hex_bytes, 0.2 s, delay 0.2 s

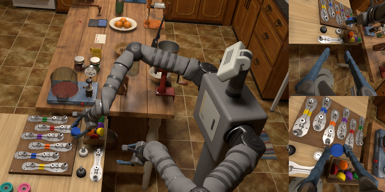R -236 1289 1205, -53 83 15, -38 -39 84, 46. L 9 1224 1010, -52 70 49, 27 -40 87, 53. Camera 1346, 6 65 76, 100 -9 0

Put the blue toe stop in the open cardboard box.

6919CF85270476E982B4B80080180080080080091A
